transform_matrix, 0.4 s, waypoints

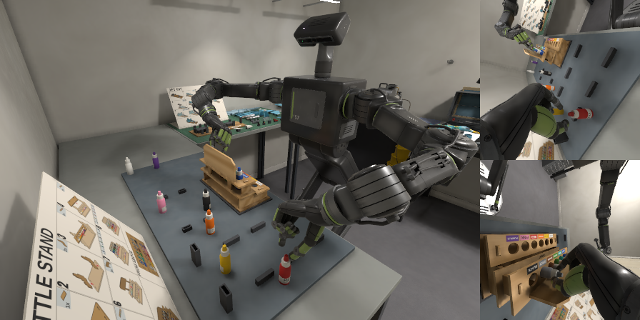R 470 -84 956, 50 34 -80, -57 82 -1, 5, tips 17 33 124, 15 61 126, 7 45 62, -11 43 56, -22 42 51. L 563 356 914, 41 -11 -91, 26 97 0, 13, tips 15 -27 124, 15 -67 126, 7 -44 74, -10 -40 66, -22 -39 60. Base. Camera 850 588 1283, -53 -74 -42, -81 59 -1
right matrix: -0.651 -0.575 0.497 0.470 -0.463 0.818 0.340 -0.084 -0.602 -0.009 -0.799 0.956; gripper: 0.005; thumb: 0.017 0.033 0.124; index: 0.015 0.061 0.126; middle: 0.007 0.045 0.062; ring: -0.011 0.043 0.056; little: -0.022 0.042 0.051
left matrix: -0.875 0.256 0.411 0.563 0.234 0.967 -0.105 0.356 -0.424 0.004 -0.906 0.914; gripper: 0.013; thumb: 0.015 -0.027 0.124; index: 0.015 -0.067 0.126; middle: 0.007 -0.044 0.074; ring: -0.010 -0.040 0.066; little: -0.022 -0.039 0.060
base: 0.000 0.000 0.000

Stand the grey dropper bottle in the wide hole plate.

right matrix: -0.651 -0.574 0.497 0.471 -0.463 0.819 0.340 -0.084 -0.602 -0.009 -0.799 0.944; gripper: 0.000; thumb: 0.017 0.034 0.123; index: 0.016 0.060 0.125; ring: -0.010 0.043 0.056
left index: 0.015 -0.066 0.126; little: -0.021 -0.039 0.059
